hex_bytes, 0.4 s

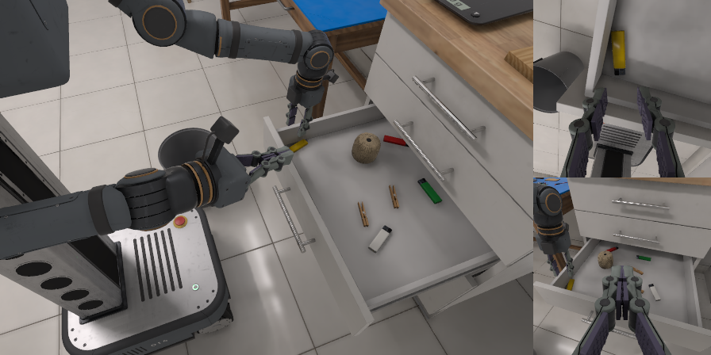R 24 429 352, 77 31 56, 59 0 -81, 0. L 81 651 648, -11 99 0, 60 7 -80, 36. Camera 1235, 0 81 58, 100 0 0

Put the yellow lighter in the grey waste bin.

6607FE885800800800FFF82681D9BD800800800A86
